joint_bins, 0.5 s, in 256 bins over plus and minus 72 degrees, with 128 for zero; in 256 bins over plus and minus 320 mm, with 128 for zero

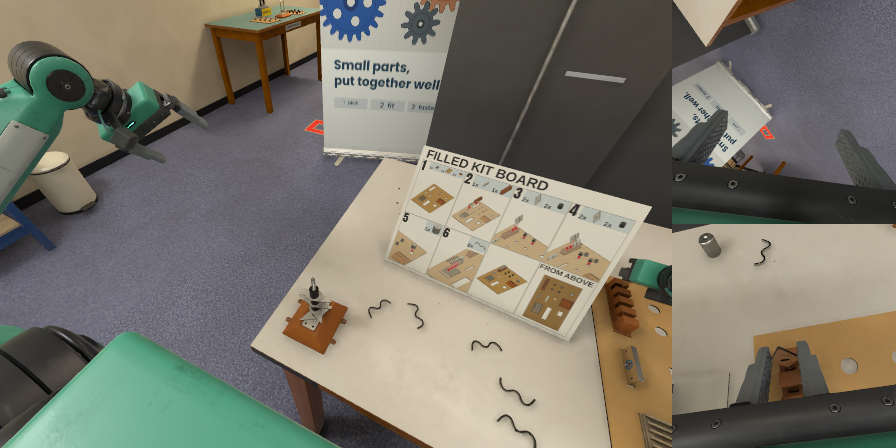R joints 46 52 -47 91 -140 57 36, 749 -405 857, 70 -3 -71, -4 -100 0, 26. L joints -15 73 47 118 80 -85 62, 490 549 1095, 65 -6 -76, -54 67 -51, 110. Torso joints 590. Base. Camera 129 35 1385, 65 30 -70, 42 -91 0

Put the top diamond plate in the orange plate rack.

126 127 128 126 126 125 128 0 128 128 128 128 128 128 128 255 128 128 128 128
